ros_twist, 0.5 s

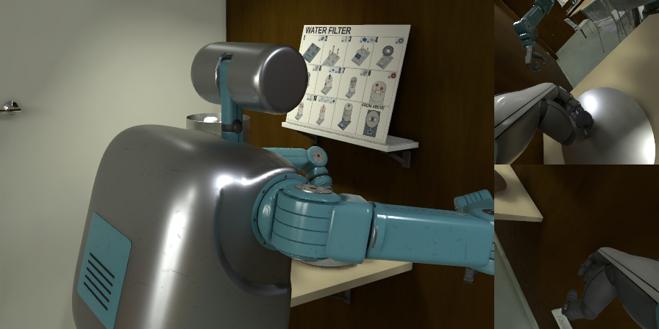R 686 -128 72, 0 0 -100, 93 36 0, 20, tips 16 23 106, 17 72 108, 6 43 74. L 622 290 53, 0 0 -100, 3 100 0, 24, tips 15 -24 124, 25 -65 126, 6 -61 125. Base. Camera -395 -864 618, 53 82 -23, 84 -54 1

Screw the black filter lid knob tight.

right_twist: {linear: {x: 0.000, y: 0.000, z: 0.000}, angular: {x: 0.00, y: 0.00, z: 0.00}}
right_gripper: {position: 0.020}
right_thumb: {thumb_x: 0.000, thumb_y: 0.000, thumb_z: 0.000}
right_index: {index_x: 0.000, index_y: 0.000, index_z: 0.000}
right_middle: {middle_x: 0.000, middle_y: 0.000, middle_z: 0.000}
left_twist: {linear: {x: 0.001, y: 0.002, z: 0.000}, angular: {x: 0.00, y: 0.00, z: -0.02}}
left_gripper: {position: 0.029}
left_thumb: {thumb_x: -0.004, thumb_y: 0.037, thumb_z: 0.006}
left_index: {index_x: 0.004, index_y: -0.028, index_z: 0.006}
left_middle: {middle_x: 0.000, middle_y: -0.014, middle_z: 0.003}
cmd_vel: {linear: {x: 0.000, y: 0.000}, angular: {z: 0.000}}
